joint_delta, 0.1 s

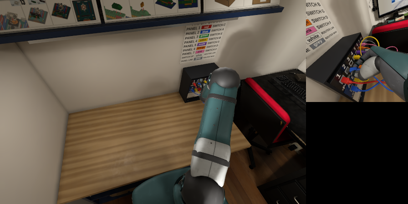R joints 34 59 90 -32 77, 688 -383 1019, 87 12 -48, 7 -99 -11, 2, tips 13 34 124, 18 57 126, 6 45 62. Torso joints 775. Base. Head -15 49. Camera 15 153 1725, 64 -17 -75, -26 -97 0

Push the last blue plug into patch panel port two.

R497502496502501499t503515496i501485495m500500500 B500500500
